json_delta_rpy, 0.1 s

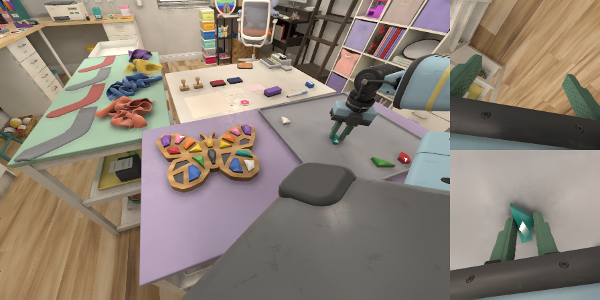R 260 -672 25, 1 1 -100, -87 -49 -1, 24. L 414 335 286, 0 0 -100, 0 100 0, 110. Base. Head -43 46. Camera 198 -55 430, 51 -47 -72, -68 -73 0

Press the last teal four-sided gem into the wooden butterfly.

{"right": {"grip": 0.11}}
